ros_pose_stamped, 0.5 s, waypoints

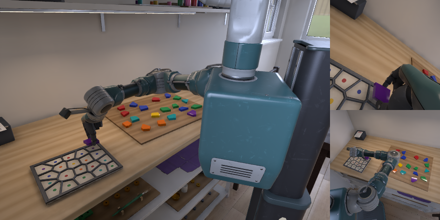R 534 -115 49, 0 0 -100, 78 -63 0, 19, tips 15 24 124, 16 69 125, 6 45 63, -10 43 56, -22 42 51. Base. Camera 87 480 503, 23 -88 -42, -96 -27 2
pose: {position: {x: 0.5336, y: -0.1150, z: 0.0491}, orientation: {x: 0.903, y: 0.429, z: -0.003, w: 0.001}}
gripper: {position: 0.0186}
thumb: {thumb_x: 0.0151, thumb_y: 0.0236, thumb_z: 0.1242}
index: {index_x: 0.0155, index_y: 0.0692, index_z: 0.1253}
middle: {middle_x: 0.0061, middle_y: 0.0450, middle_z: 0.0630}
ring: {ring_x: -0.0101, ring_y: 0.0425, ring_z: 0.0561}
little: {little_x: -0.0220, little_y: 0.0420, little_z: 0.0508}
base: {forward: 0.0000, left: 0.0000, turn_left: 0.000}

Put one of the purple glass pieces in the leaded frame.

pose: {position: {x: 0.5320, y: -0.1164, z: 0.0300}, orientation: {x: 0.908, y: 0.419, z: -0.003, w: 0.000}}
gripper: {position: 0.0036}
thumb: {thumb_x: 0.0158, thumb_y: 0.0316, thumb_z: 0.1227}
index: {index_x: 0.0166, index_y: 0.0608, index_z: 0.1237}
middle: {middle_x: 0.0061, middle_y: 0.0445, middle_z: 0.0633}
ring: {ring_x: -0.0106, ring_y: 0.0421, ring_z: 0.0561}
little: {little_x: -0.0217, little_y: 0.0420, little_z: 0.0507}
base: {forward: 0.0001, left: 0.0001, turn_left: 0.000}
